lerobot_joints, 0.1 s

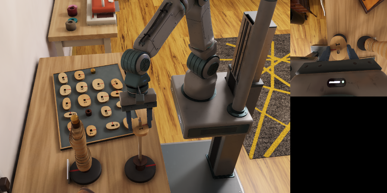R joints -32 13 16 101 9 58 127, 374 378 252, -2 25 -97, 100 9 0, 53. Torso joints 497. Base. Camera 437 1071 1014, -8 -73 -67, -99 11 1
{"j1.pos": -31.5, "j2.pos": 12.7, "j3.pos": 16.0, "j4.pos": 100.9, "j5.pos": 8.8, "j6.pos": 57.5, "j7.pos": 127.4, "grip.pos": 48, "t1.pos": 497.2, "forward.pos": 0.0, "left.pos": 0.0, "turn_left.pos": 0.0}

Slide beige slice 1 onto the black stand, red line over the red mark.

{"j1.pos": -20.6, "j2.pos": 11.5, "j3.pos": 20.1, "j4.pos": 114.3, "j5.pos": 34.8, "j6.pos": 41.7, "j7.pos": 100.6, "grip.pos": 45, "t1.pos": 497.0, "forward.pos": 0.0, "left.pos": 0.0, "turn_left.pos": 0.0}
